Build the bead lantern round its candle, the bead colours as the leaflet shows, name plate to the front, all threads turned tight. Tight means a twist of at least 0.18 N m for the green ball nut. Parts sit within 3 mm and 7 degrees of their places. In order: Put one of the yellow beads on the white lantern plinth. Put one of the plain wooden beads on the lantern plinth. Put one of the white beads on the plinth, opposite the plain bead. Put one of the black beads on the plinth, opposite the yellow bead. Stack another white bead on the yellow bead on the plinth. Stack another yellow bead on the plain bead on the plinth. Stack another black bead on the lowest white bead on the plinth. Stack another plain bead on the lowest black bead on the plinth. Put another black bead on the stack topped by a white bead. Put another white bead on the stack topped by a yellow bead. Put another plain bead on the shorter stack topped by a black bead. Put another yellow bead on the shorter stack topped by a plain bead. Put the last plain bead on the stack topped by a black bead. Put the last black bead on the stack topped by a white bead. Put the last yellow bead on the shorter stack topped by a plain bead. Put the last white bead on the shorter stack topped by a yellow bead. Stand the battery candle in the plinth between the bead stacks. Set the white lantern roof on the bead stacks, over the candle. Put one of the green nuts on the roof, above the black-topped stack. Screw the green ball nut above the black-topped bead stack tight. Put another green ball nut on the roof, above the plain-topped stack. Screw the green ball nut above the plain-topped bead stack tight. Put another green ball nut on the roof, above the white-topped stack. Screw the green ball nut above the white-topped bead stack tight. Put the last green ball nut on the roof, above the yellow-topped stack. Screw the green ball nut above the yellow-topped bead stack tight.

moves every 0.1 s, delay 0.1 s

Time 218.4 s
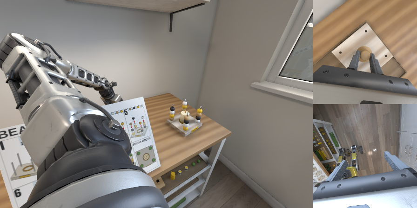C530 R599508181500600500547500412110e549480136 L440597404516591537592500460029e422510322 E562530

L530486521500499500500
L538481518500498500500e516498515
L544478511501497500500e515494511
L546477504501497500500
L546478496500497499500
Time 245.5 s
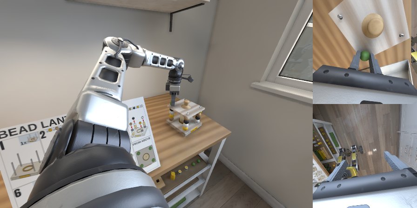C530 R599508181500600500547500412110e549480136 L523581391500600500480500402026e468511347 E562530

L500500500500553500500
L500500500500554500500
L500500501500554500500
L500500501500551500500
L500500501500542500500
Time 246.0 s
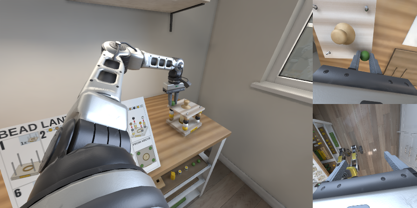C530 R599508181500600500547500412110e549480136 L522581391500600500403500476026e466514348 E562530

L501500500500530500500
L501500500500516501500
hold
L501500500500501500500
hold
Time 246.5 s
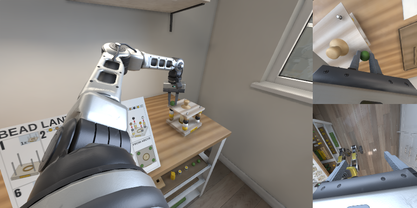C530 R599508181500600500547500412110e549480136 L522581391500600500401500514026e466515348 E562530

hold
L501500500500500500510
hold
hold
hold
L500500500500486500500e499503501
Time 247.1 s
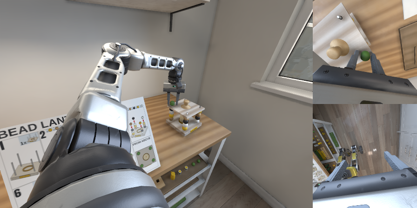C530 R599508181500600500547500412110e549480136 L523581391500600500401500514036e466515348 E562530

L500500500500462500500
L500501500500447500500
L500500500500442500500
L500500500500441500500
L500500500501442500500
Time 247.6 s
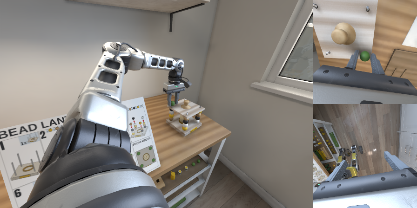C530 R599508181500600500547500412110e549480136 L522581391500600500423499437036e467513347 E562530

L500500500501442500500
L500500500500441500500
L500500500500441500500e503496499
L500499500500442500500
L500500500500442500500
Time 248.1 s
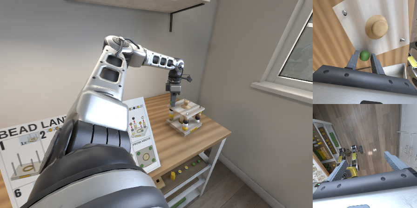C530 R599508181500600500547500412110e549480136 L523582391500600500523500403036e469510346 E562530

L500500500500441500500
L500500500500441500500
L500500500501442500500
L500500500501442501500
L500500500500441500500
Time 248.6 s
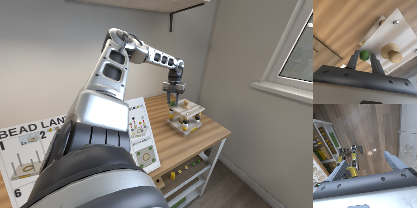C530 R599508181500600500547500412110e549480136 L523582391500600500598500478036e472504344 E562530

L500500500500441500500
L500500500500442500500e508493496
L500500500500442500500
L500500500500441500500
L500499500500448500500
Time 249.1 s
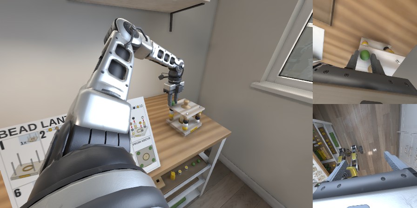C530 R599508181500600500547500412110e549480136 L523581391500600500570500571036e476500342 E562530

L500500500500461500500
L500500500500475500500
L500500500500489500500
L500500500500498500476
hold
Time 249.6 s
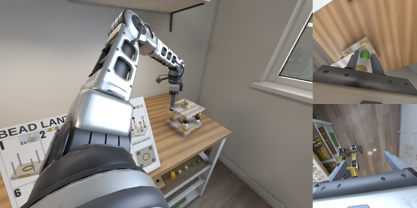C530 R599508181500600500547500412110e549480136 L523581391500600500513500599036e480497340 E562530

hold
hold
L500500499500514500500
L500500499500537500500
L500500499500553500500
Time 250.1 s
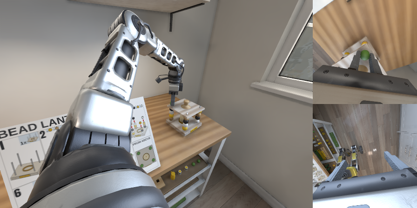C530 R599508181500600500547500412110e549480136 L523581391500600500530500595026e478498341 E562530

L500500500500558500500
L500500500499559500500
L500500500500559500500
L501500500500558500500
L501500500500558500500
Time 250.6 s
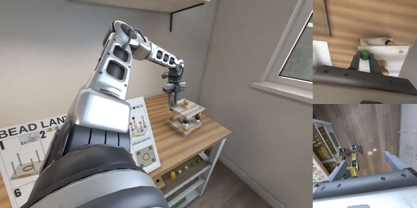C530 R599508181500600500547500412110e549480136 L522581391500600500596500527026e473503344 E562530

L501500500500559500500
L501500500500559500500
L502500500500559500500
L502501500499559500500
L502501499499558499500
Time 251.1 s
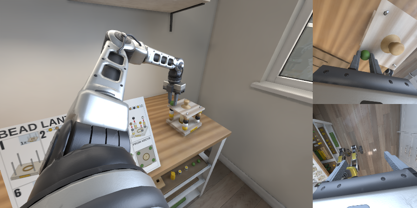C530 R599508181500600500547500412110e550480136 L522581391499600500557501418026e470509346 E562530

L502500499499558499500
L502500499499559499500
L502501499499559499500
L502501499499559499500
L502500499499559500500e498508503
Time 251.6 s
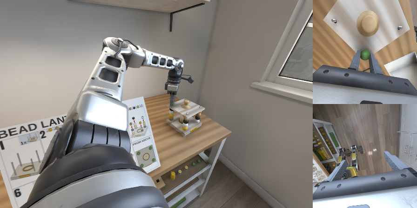C530 R599508181500600500547500412110e549480136 L522581391499600500461500408026e468512347 E562530

L502500499499559500500
L502501499499558499500
L502501499499552499500
L502500499500540500500
L501500499500525500500
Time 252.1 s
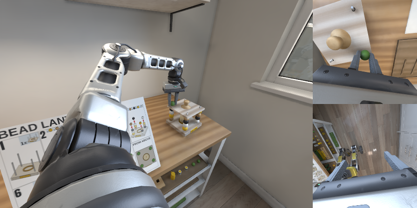C530 R599508181500600500547500412110e549480136 L522582391500600500400500491026e466515348 E562530

L501500499500511500500
hold
hold
hold
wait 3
L501500499500500500510
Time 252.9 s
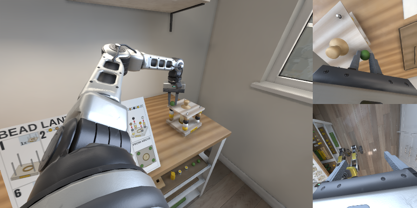C530 R599508181500600500547500412110e549480136 L522582391500600500401500514026e466515348 E562530

hold
hold
hold
L500500500500486500500
L500500500500462500500
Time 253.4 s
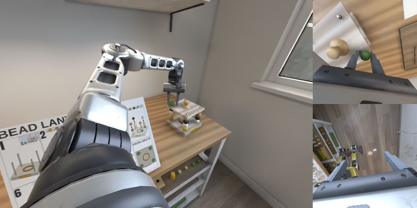C530 R599508181500600500547500412110e549480136 L523582391500600500401500511036e466515348 E562530

L500500500500447500500e501498499
L500500500500442500500
L500501500500441500500
L500500500500442500500
L500500500500442500500
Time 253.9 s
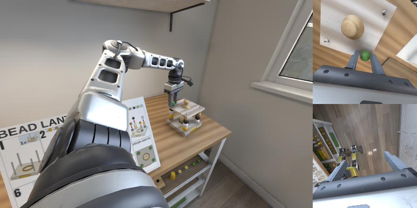C530 R599508181500600500547500412110e549480136 L523581391500600500447499415036e467512347 E562530

L500500500501441500500e501496499
L500500500501441500500
L500500500500442500500
L500500500500442500500
L500500500500441500500
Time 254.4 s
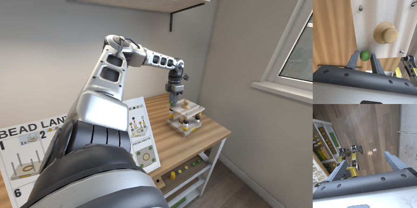C530 R599508181500600500547500412110e549480136 L523582391500600500554500416036e469509346 E562530

L500500500500441500500
L500500500500442500500
L500499500501442500500
L500499500501441500500
L500500500500441500500
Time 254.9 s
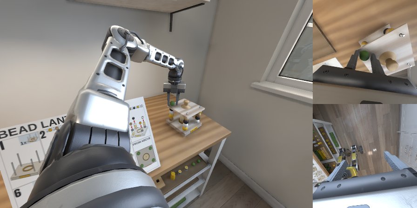C530 R599508181500600500547500412110e549480136 L523581391500600500600500501036e472505344 E562530

L500500500500442500500e509493497
L500500500500442500500
L500500500500442500500
L500500500500448500500
L500500500500460500500
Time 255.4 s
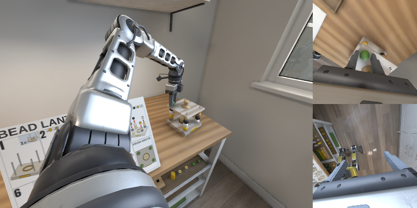C530 R599508181500600500547500412110e549480136 L523581391500600500536500593036e478499341 E562530

L500500500500475500500
L500500500500489500500
L500500500499498500476
hold
hold
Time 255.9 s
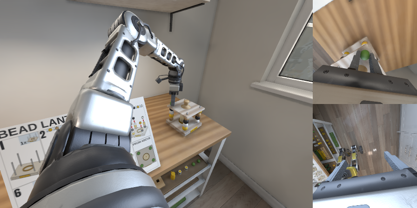C530 R599508181500600500547500412110e549480136 L523581391500600500513500599026e480498341 E562530

L500500500
L500500500500514500500
L500500500500537500500
L500500500500553500500
L500500500500558500500
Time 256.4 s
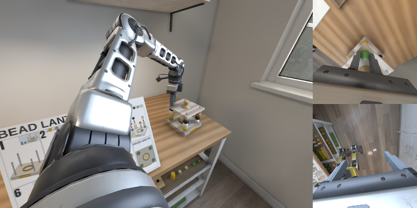C530 R599508181500600500547500412110e549480136 L523581391500600500549500587026e478499341 E562530

L500500501500558500500
L501500501500558500500
L501500500500559500500
L501500499499559500500
L501500499499559500500
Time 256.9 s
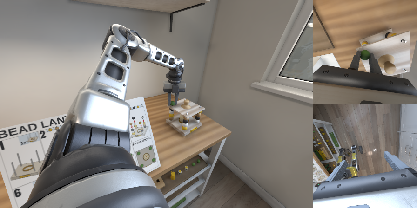C530 R599508181500600500547500412110e549480136 L522581391499600500600501494026e473504344 E562530

L501501499499559499500
L502501499499558499500
L502500499500558499500
L502500499499559499500
L502501499499559500500
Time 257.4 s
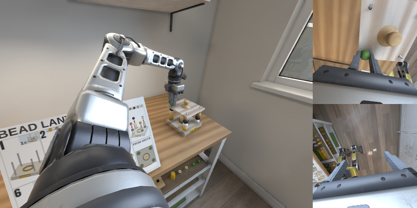C530 R599508181500600500547500412110e549480136 L522581391499600500538501408026e469509346 E562530

L503501499499559499500
L503501498499559499500
L503501499499559499500e495509502
L502501499499559500500
L502501499499558500500
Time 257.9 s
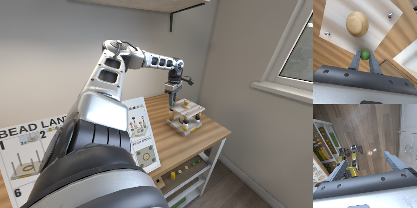C530 R599508181500600500547500412110e550480136 L522581391499600500433500426026e467513347 E562530

L502501499499558500500
L502500498499552500500
L502500498499541500500
L501500499499526500500
L501500499500511500500
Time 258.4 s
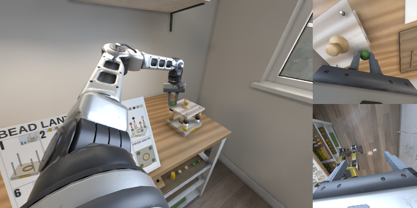C530 R599508181500600500547500412110e549480136 L522581391499600500400499509026e466515348 E562530

hold
hold
hold
L501500499499500500510
hold
hold
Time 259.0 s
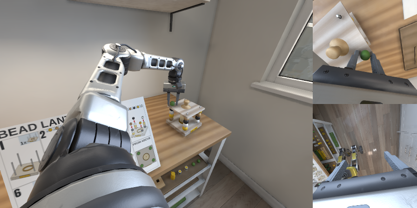C530 R599508181500600500547500412110e549480136 L523581391500600500401500514036e466515348 E562530

hold
L500501500500495500500
L500501500501475500500
L500500500501453500500e499499500
L500499500500443500500
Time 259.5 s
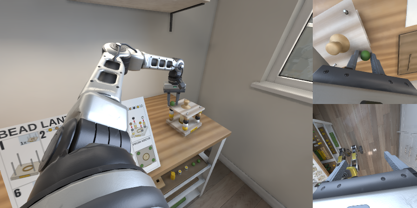C530 R599508181500600500547500412110e549480136 L523582391500600500403500477036e466515348 E562530

L500500500500442500500
L500500500500442500500
L500500500500441500500
L500500500500441500500
L500500500501441500500e501496499
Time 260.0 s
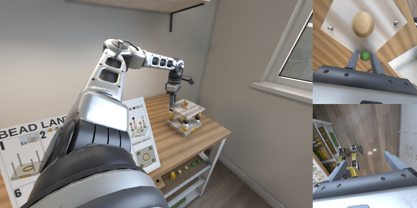C530 R599508181500600500547500412110e549480136 L523582391499600500468499405036e468512347 E562530

L500500500501441500500
L500500500500442500500
L500500500500442500500
L500500500501441500500
L500500500500442500500
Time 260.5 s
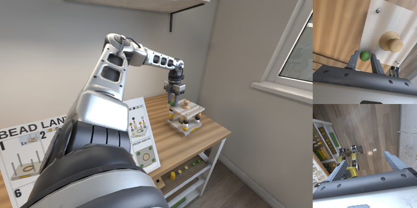C530 R599508181500600500547500412110e549480136 L523582391500600500571500430036e469509346 E562530

L500500500500442500500
L500499500500441500500
L500499500500441500500
L500500500500442500500
L500500500500442501500e508493496
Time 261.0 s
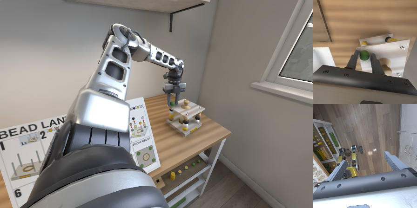C530 R599508181500600500547500412110e549480136 L523582391500600500594500534036e473504344 E562530

L500500500500442501500
L500501500500443500500
L500500500500454500500
L500500500500467500500
L499500500500482500500
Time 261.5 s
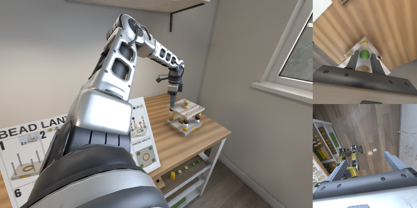C530 R599508181500600500547500412110e549480136 L523582391500600500524500597036e478499342 E562530

L500500500500495500476
hold
hold
hold
L500500500500504500500
L500500500500525500500
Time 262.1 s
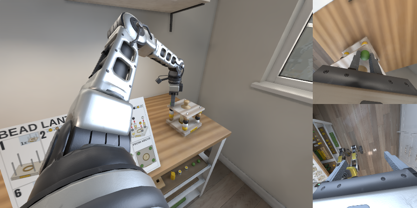C530 R599508181500600500547500412110e549480136 L523582391500600500515500599026e479499341 E562530

L501500500500547500500
L501500500500557500500
L501500500500559500500
L501500500500558500500
L501500500499558499500
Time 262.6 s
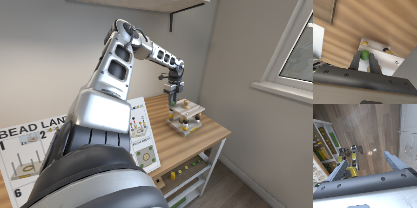C530 R599508181500600500547500412110e549480136 L522582391499600500588501548026e474503344 E562530

L501500500499559500500
L501500500500559500500
L501500499500559499500
L501500499499559499500
L502500499499558500500
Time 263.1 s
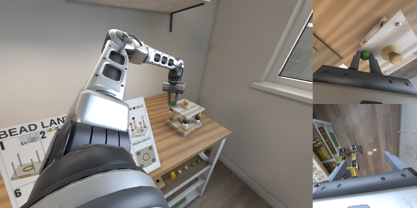C530 R599508181500600500547500412110e549480136 L522582391499600500587501451026e470507345 E562530

L502500499500558500500
L502500499499559499500
L502500499499559499500
L502500499499559499500e495510503
L502500499499559499500
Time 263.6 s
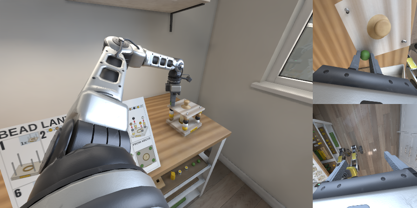C530 R599508181500600500547500412110e549480136 L522582391499600500494500400026e468511347 E562530

L502501499499559499500
L502500499500559500500
L502500499500558500500
L502500499499556500500
L501500499499547500500
